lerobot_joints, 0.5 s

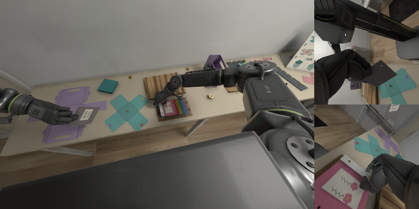R joints 74 43 -108 95 111 -38 -57, 437 -100 835, -7 -1 -100, -3 100 -1, 8, tips 15 25 91, 15 53 92, 5 38 53, -8 36 47, -18 35 43. L joints 67 90 -74 119 138 -76 -127, 342 271 1044, 30 -42 -86, 73 68 -8, 0, tips 13 -34 104, 20 -43 106, 5 -45 105, -8 -36 47, -18 -35 43. Torso joints 768. Base. Head -12 60. Camera 118 -13 1421, 49 -10 -87, -20 -98 0
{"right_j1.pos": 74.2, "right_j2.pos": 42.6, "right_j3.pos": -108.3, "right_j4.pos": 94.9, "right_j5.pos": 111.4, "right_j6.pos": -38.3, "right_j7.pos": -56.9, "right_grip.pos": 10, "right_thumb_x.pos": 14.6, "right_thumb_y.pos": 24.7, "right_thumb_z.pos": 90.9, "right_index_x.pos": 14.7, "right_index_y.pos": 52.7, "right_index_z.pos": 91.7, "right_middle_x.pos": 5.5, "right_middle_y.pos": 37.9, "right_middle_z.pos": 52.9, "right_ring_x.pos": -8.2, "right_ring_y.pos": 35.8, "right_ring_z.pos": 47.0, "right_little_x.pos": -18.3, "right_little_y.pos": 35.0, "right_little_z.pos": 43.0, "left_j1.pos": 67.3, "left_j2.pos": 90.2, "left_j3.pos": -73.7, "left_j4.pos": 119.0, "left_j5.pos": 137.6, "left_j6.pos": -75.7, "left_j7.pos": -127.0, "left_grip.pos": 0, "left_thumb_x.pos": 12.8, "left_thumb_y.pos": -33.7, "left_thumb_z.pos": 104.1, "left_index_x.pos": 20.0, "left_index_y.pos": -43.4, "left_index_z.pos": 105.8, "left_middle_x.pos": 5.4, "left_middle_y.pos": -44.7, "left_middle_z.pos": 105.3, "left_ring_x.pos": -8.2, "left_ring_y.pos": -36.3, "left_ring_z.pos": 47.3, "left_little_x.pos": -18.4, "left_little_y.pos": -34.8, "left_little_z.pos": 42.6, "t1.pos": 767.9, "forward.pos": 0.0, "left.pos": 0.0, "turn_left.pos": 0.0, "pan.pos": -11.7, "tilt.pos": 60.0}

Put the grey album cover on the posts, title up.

{"right_j1.pos": 74.2, "right_j2.pos": 42.6, "right_j3.pos": -108.4, "right_j4.pos": 94.9, "right_j5.pos": 111.4, "right_j6.pos": -38.3, "right_j7.pos": -56.9, "right_grip.pos": 15, "right_thumb_x.pos": 14.0, "right_thumb_y.pos": 20.8, "right_thumb_z.pos": 90.9, "right_index_x.pos": 14.2, "right_index_y.pos": 57.4, "right_index_z.pos": 91.7, "right_middle_x.pos": 5.5, "right_middle_y.pos": 37.4, "right_middle_z.pos": 53.8, "right_ring_x.pos": -8.4, "right_ring_y.pos": 35.0, "right_ring_z.pos": 47.6, "right_little_x.pos": -18.0, "right_little_y.pos": 35.1, "right_little_z.pos": 43.1, "left_j1.pos": 67.3, "left_j2.pos": 90.2, "left_j3.pos": -73.7, "left_j4.pos": 119.0, "left_j5.pos": 137.6, "left_j6.pos": -75.7, "left_j7.pos": -127.0, "left_grip.pos": 0, "left_thumb_x.pos": 15.6, "left_thumb_y.pos": -47.6, "left_thumb_z.pos": 98.0, "left_index_x.pos": 17.8, "left_index_y.pos": -35.3, "left_index_z.pos": 102.7, "left_middle_x.pos": 5.1, "left_middle_y.pos": -39.5, "left_middle_z.pos": 103.0, "left_ring_x.pos": -8.3, "left_ring_y.pos": -36.4, "left_ring_z.pos": 47.2, "left_little_x.pos": -18.1, "left_little_y.pos": -34.8, "left_little_z.pos": 42.6, "t1.pos": 767.9, "forward.pos": 0.1, "left.pos": -0.2, "turn_left.pos": 0.0, "pan.pos": -11.8, "tilt.pos": 60.0}
